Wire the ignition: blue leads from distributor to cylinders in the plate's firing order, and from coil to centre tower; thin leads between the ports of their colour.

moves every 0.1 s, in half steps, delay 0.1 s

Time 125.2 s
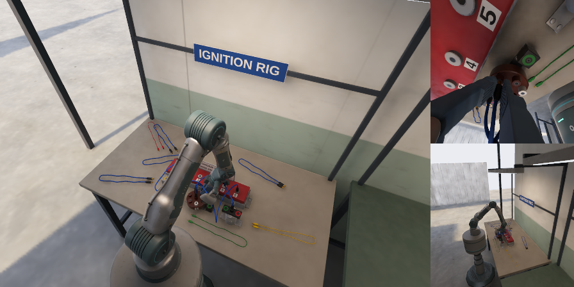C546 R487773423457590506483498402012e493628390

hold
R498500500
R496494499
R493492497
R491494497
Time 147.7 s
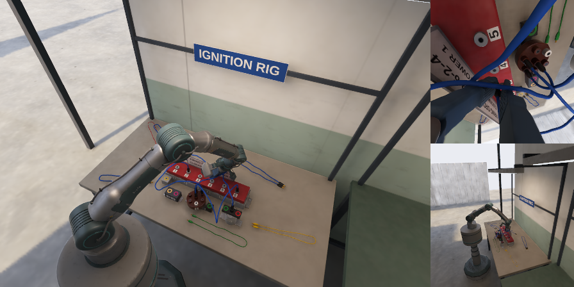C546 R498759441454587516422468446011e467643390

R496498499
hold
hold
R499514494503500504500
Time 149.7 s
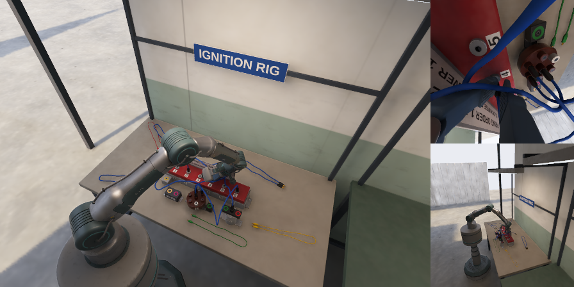C546 R498767441452586517422467446010e470649391

R496506499
R496510499
R494516499
R494520499
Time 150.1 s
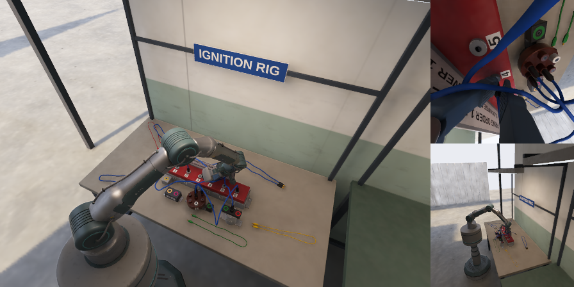C546 R498768441452586518422467446010e470649391

R494526499
R492530499
R492532499
R492530499
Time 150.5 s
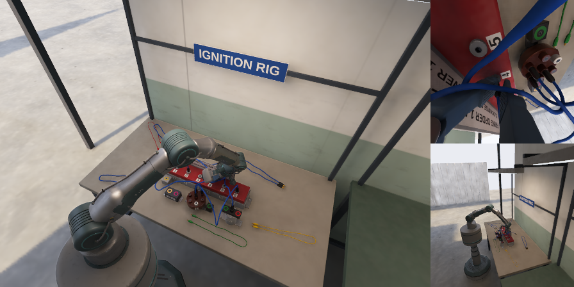C546 R498768441452585519422468446010e471650391

hold
hold
hold
R492518499494500501500
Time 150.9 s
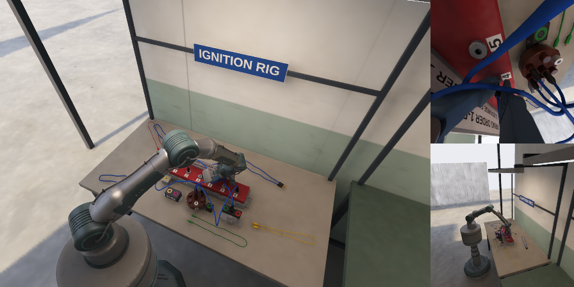C546 R498769441452585519422468446010e471650391

R492516499
R490522500
R490530500496500501500
R490532500501500504500
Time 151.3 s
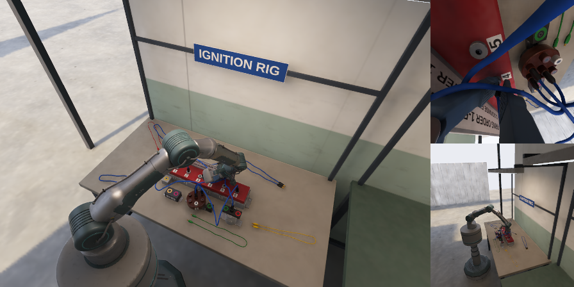C546 R498769441451585519422468446010e471650391

R490532500503500508500
R490530500495500507500
R490530502485500505500
R488530502480500500500
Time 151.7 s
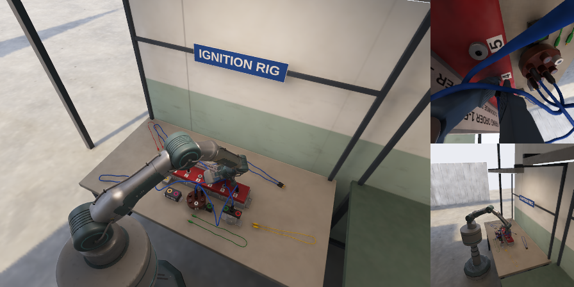C546 R498769440448583520424466445010e473652390

R489530504482500493500
R489530504490500488500
R486532502499500486500
R486532502505500493500
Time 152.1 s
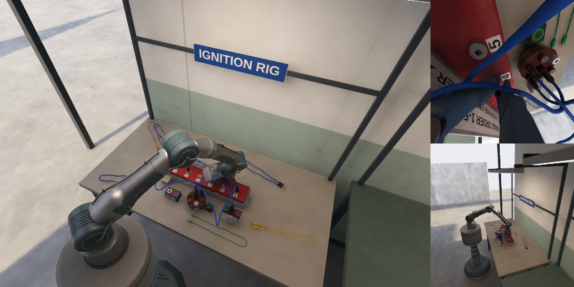C546 R499769440452586516422467447010e471651392

R488532500506500501500
R488532502499500506500
R488530502491500506500
R486530502489500504500
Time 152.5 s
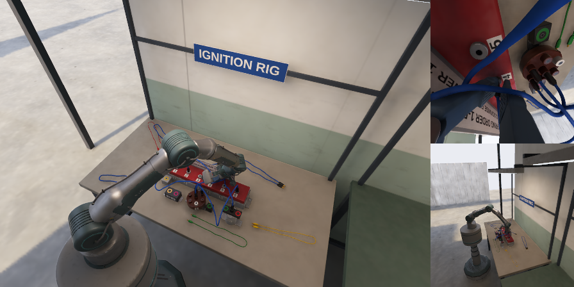C546 R499769440452585521422470445010e471650390

hold
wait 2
R490522500
R492512499
R496504499
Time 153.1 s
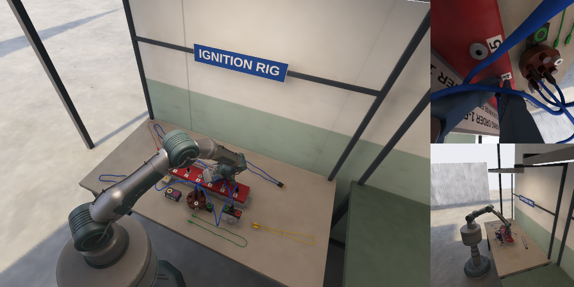C546 R499769440452585519422468446010e471650391

R496496499
R496494499
R496502499
hold
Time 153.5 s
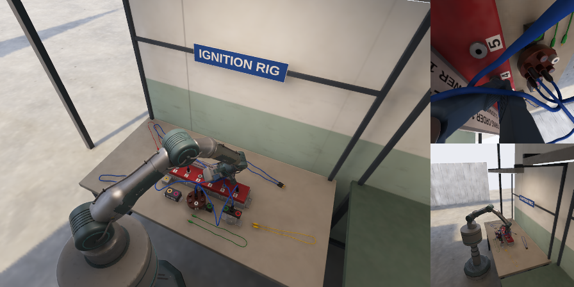C546 R499768440451585517423466447000e470650391

hold
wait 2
R498496498500500500500
hold
hold
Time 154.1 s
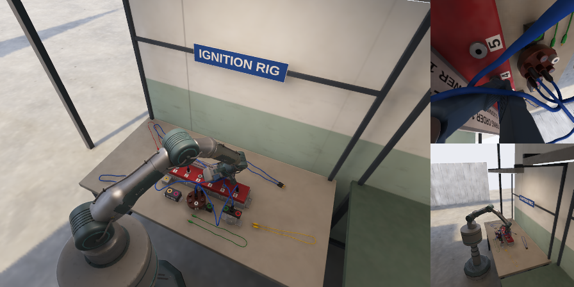C546 R499767440451585517423466447000e471649391

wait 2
R498498498500500500525
R498496498
R495492497
R491490496
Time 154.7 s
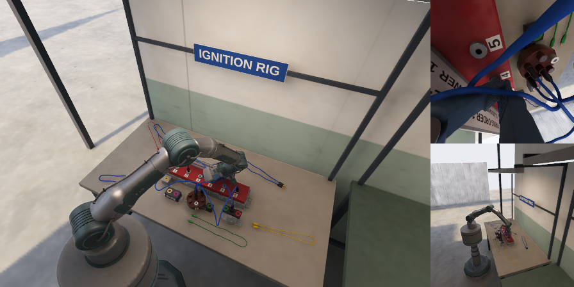C546 R499767440451585517423466447000e470649391

R493492495
hold
hold
hold
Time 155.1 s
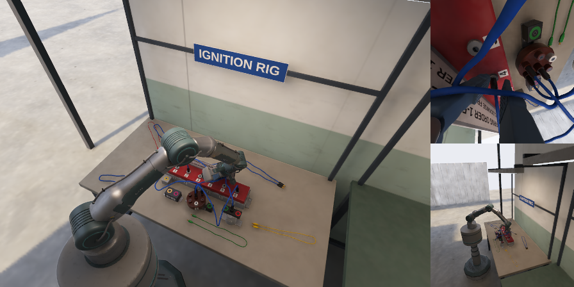C546 R498766440451585517423466447025e470648390

hold
R496500501504500489500
R495504505508498478500
R493504505511498472500
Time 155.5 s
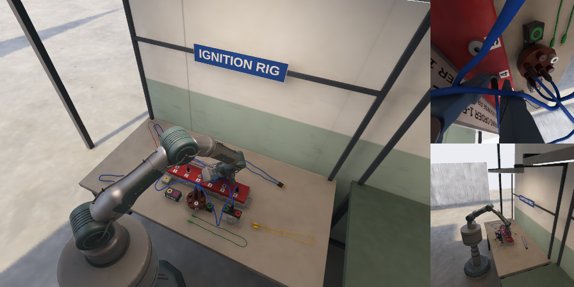C546 R498767440455587519421471446025e469647390

R493506507511498472500
R495506507512500474500
R495506507510500476500
R499502504505500485500
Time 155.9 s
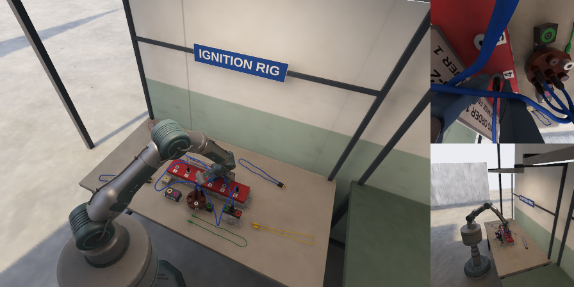C546 R497768442472593526418491444025e463638389

R501500504
R502500502500500498500
hold
hold
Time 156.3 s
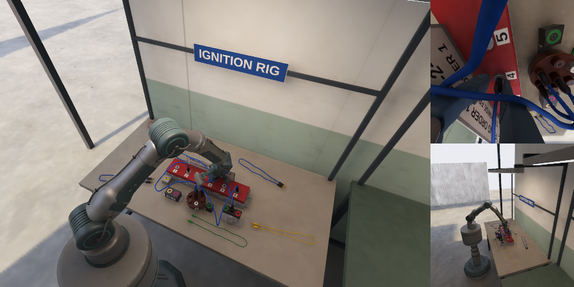C546 R497769443477594526418496444025e462637390

R500496498502500500475
hold
R500496498500500500500
hold
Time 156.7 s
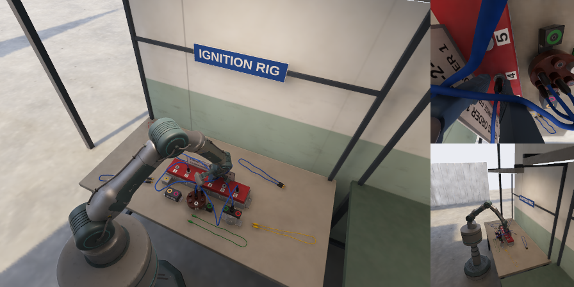C546 R498769443477594527418496444017e462637389

hold
hold
hold
hold
hold
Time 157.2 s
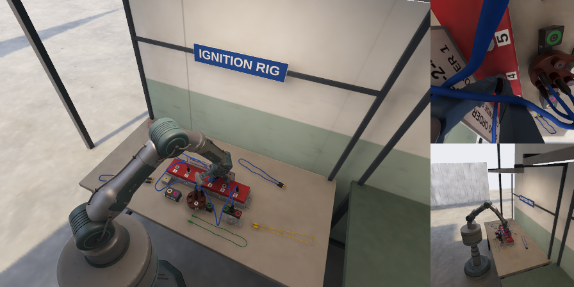C546 R498769443477594527417496444012e462637389

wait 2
R498494498
hold
R498492498
hold
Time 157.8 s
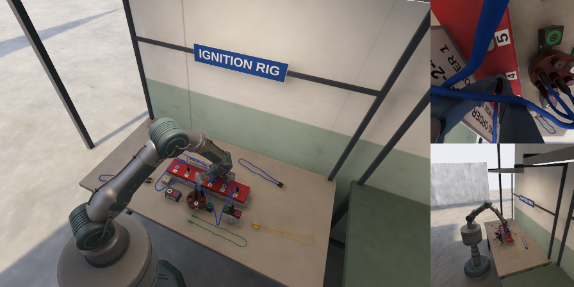C546 R498769443477594526418496444011e462637389

hold
R498496498
R498498498502500500510
R498500498500500500509
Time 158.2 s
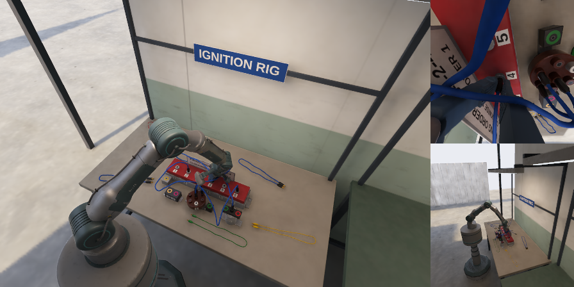C546 R498769443477594526418496444011e462636389

R498500498500500500500
hold
R500496498
R499488496
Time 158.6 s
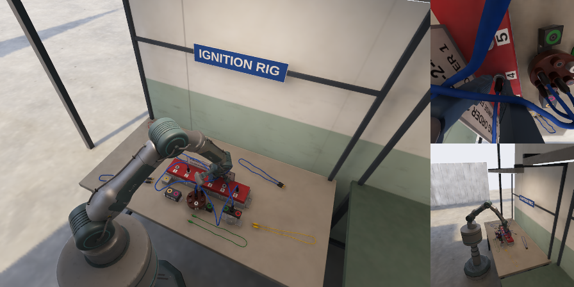C546 R498769443477594526418496444020e462637389

R499478494
R499466492
R499458492
R499440494500498500500
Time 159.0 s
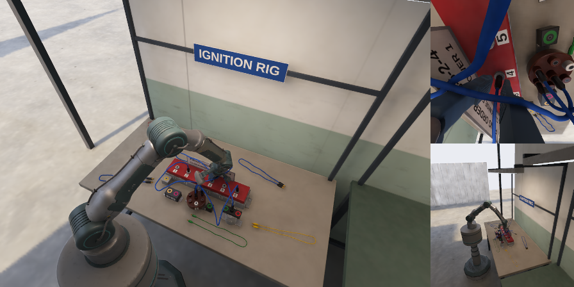C546 R498765442477594527417496444020e460634388

R497426496500496500500
R500408498497492496500
R500396498495486493500
R497390496494480489500
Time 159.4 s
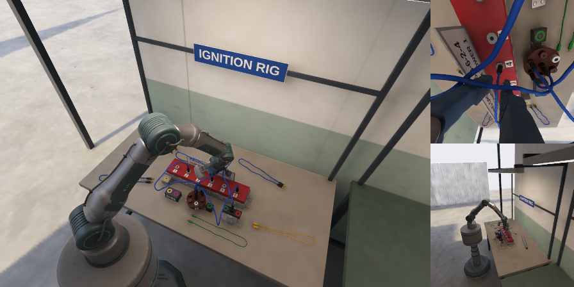C546 R498751441477594526419496441020e455626384

R497392496492476489500
R501410504492472487500
R505436515489468486500
R505472528489466484500
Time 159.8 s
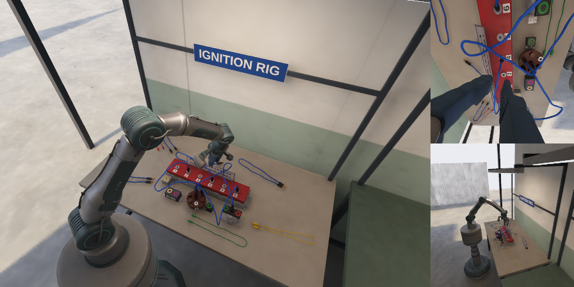C546 R498730441482597517429499429020e446618381

R507502537489466484500
R507520541491468483500
R507524541491468483500
R507522541491468483500
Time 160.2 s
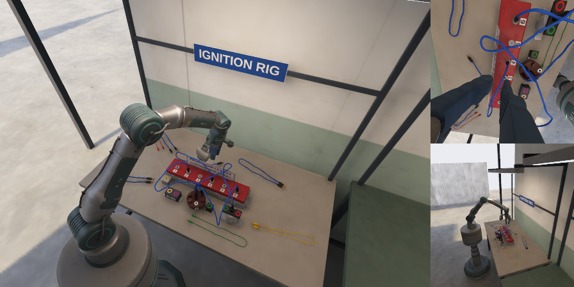C546 R500729449490599506448500414020e444620388

R507522541489468484500
R510522543489468484500
R510522543491466483500
R510522543491466483500
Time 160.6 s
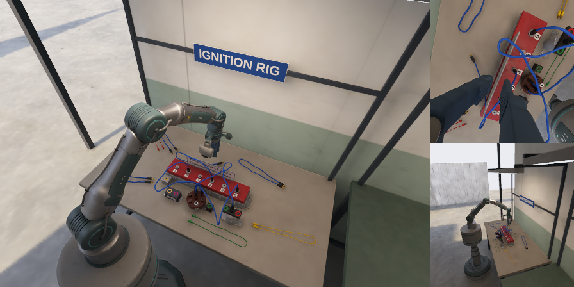C546 R502734458501600497470497405020e444627397

R509522541491468483500
R508522543491468483500
R510520543491468483500
R510520543491468483500
